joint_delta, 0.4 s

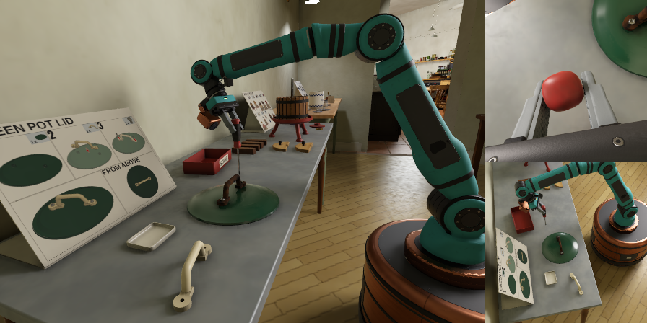R joints 32 24 77 12 110 22, 691 -342 173, -33 44 -84, 80 61 0, 32. Camera 924 527 319, -27 -92 -28, -96 29 -5

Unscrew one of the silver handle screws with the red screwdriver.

R501502503499496498468
